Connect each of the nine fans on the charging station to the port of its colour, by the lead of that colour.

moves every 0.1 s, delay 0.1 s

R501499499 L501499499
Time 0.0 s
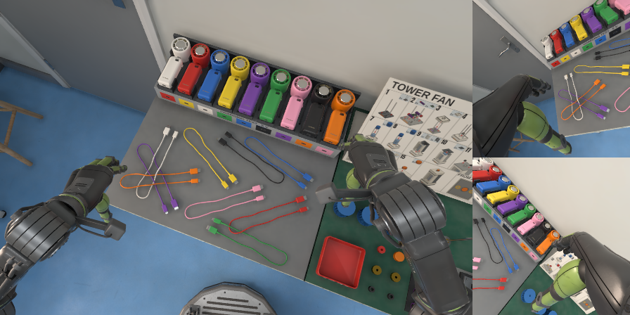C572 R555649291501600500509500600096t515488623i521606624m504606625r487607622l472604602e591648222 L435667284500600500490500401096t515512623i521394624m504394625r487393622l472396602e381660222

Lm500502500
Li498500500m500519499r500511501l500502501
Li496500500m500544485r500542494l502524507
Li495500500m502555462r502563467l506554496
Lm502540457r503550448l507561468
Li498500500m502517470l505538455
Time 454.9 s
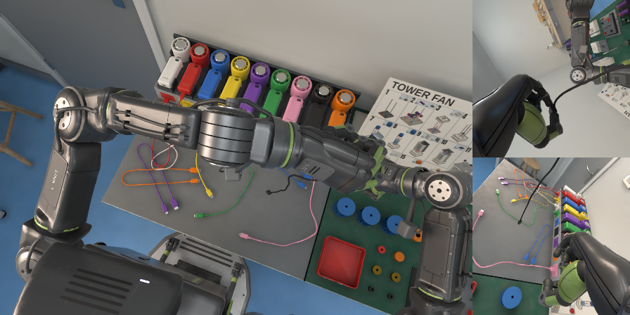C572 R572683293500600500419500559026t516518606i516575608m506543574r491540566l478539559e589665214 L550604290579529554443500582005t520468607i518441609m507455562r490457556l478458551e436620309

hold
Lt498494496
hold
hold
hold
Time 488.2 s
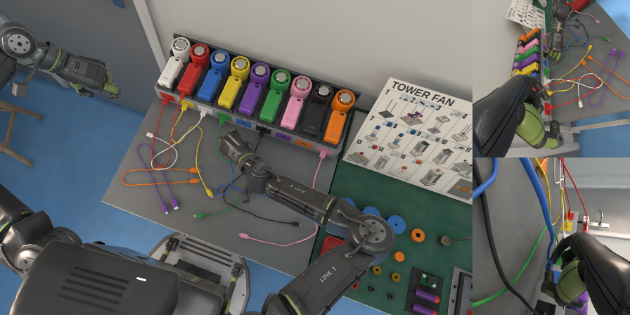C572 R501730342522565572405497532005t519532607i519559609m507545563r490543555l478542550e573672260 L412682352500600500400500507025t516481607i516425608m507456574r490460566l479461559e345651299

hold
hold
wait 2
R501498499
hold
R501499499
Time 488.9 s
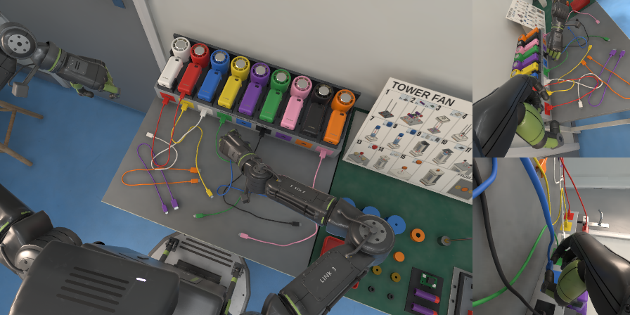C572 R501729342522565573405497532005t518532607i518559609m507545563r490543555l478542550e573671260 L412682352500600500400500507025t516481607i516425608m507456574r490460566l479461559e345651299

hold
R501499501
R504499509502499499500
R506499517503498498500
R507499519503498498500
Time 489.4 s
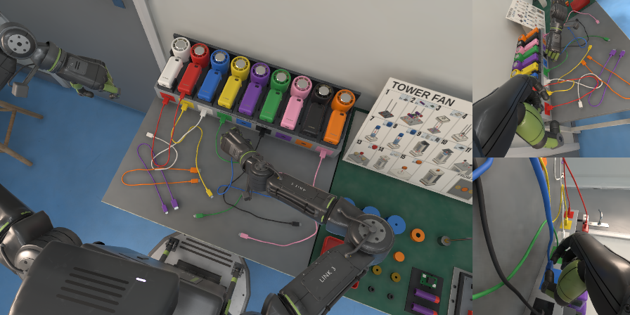C572 R503729346523563574405497531005t518532607i518559609m507545563r490543555l478542550e572671261 L412682352500600500400500508025t516481607i516425608m507456574r490460566l479461559e345651299

R507498518
R505498510502499499500
hold
R500499499500500500500
R500499499
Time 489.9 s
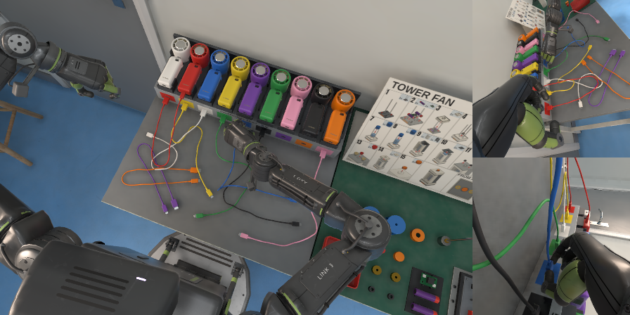C572 R505729352522561576404498529005t518532607i518559609m507545563r490543555l478542550e571671262 L412682352500600500400500508025t516481607i516425608m507456574r490460566l479461559e345651299

hold
hold
hold
hold
hold
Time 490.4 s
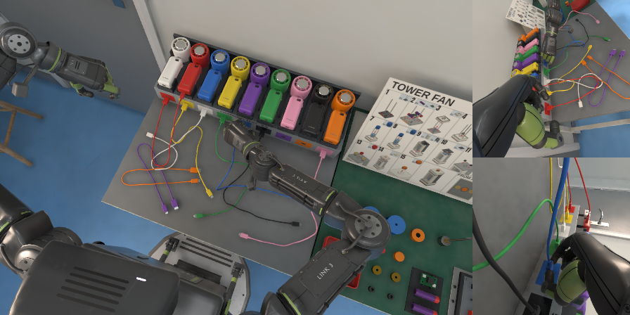C572 R505729352522561576404498530005t518532607i518559609m507545563r490543555l478542550e571671263 L412682352500600500400500507025t516481607i516425608m507456574r490460566l479461559e345651299

hold
R501499500500501501500i502490495
R501499500499501502500t499505496i502490494
R500499501
R500499501
R501500500
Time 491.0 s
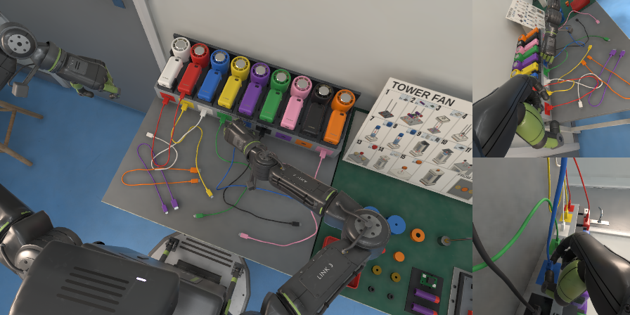C572 R505729352522562575405497530005t518532607i519559609m507545563r490543555l478542550e571671263 L412682352500600500400500507025t516481607i516425608m507456574r490460566l479461559e345651299

R502500500
R501499500
R500499500500500501500
R500500500501500504500
R502500500502500507500
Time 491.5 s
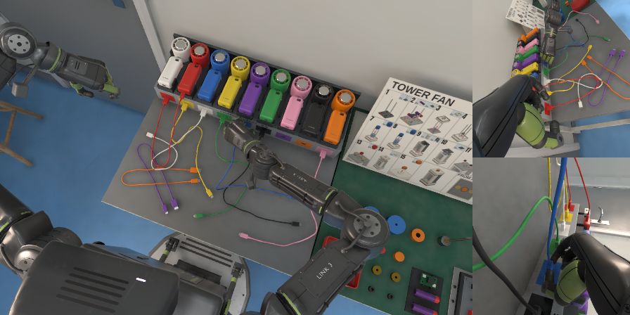C572 R505729353521563575405496530005t518532607i519559609m507545563r490543555l478542550e571672262 L412682352500600500400500508025t516481607i516425608m507456574r490460566l479461559e345651299

R502499500501500502500t500506496i502489494
R502499500499500494500t500508495i502487493
R501499501497500490500t500510494i502486492e491474514
R500499501497500492500t500511493i502484490
R500499501499500499500t501513492i503482489
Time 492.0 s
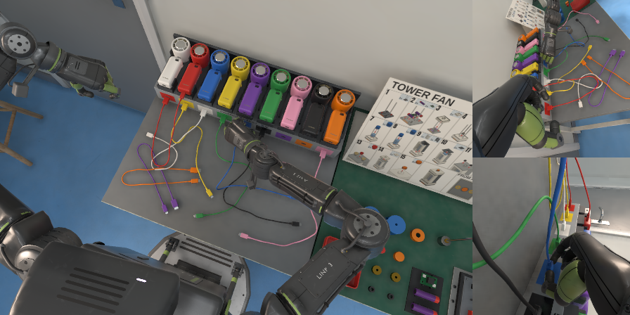C572 R505729353524562574405501530005t518532606i518559609m507545563r490543555l478542550e569667265 L412682352500600500400500507025t516481607i516425608m507456574r490460566l479461559e345651299

R501499501502500505500t501515491i503481488
R502500500503500508500
R502500500502500506500
R502500501500500501500i503482488
R502499501499500497500
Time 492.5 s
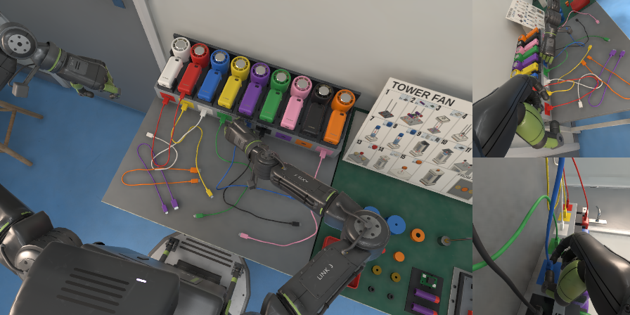C572 R505730353519563576405493530005t518532607i519559609m507545563r490543555l478542550e571672263 L412682352500600500400500507025t516481607i516425608m507456574r490460566l479461559e345651299

hold
hold
R502499501500500499500
hold
hold
